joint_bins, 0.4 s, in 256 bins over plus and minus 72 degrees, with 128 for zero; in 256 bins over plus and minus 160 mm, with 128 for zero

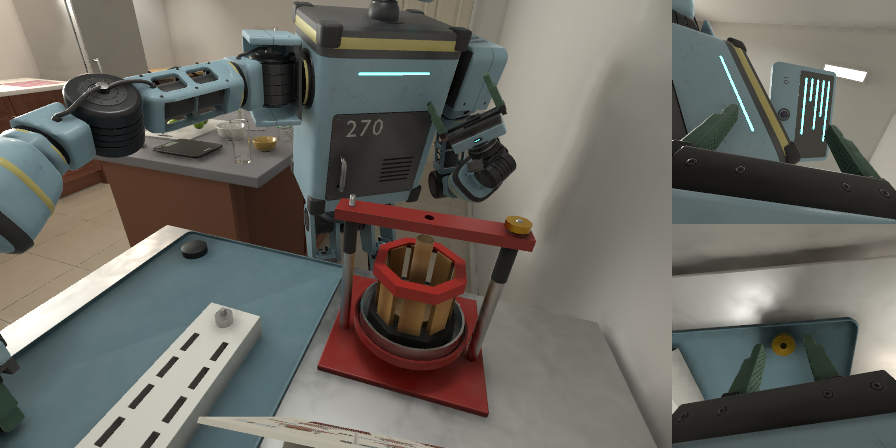R joints 96 62 -116 38 113 -70 1, 439 -696 910, 0 0 -100, -49 -87 0, 48. L joints -2 12 -10 140 -32 62 -137, 193 113 1234, -18 -58 79, 57 59 56, 110. Torso joints 502. Base. Camera 803 -381 1337, -81 30 -50, 33 94 3

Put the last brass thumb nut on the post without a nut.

125 127 129 125 130 129 126 112 128 128 128 128 128 128 128 255 128 128 128 128
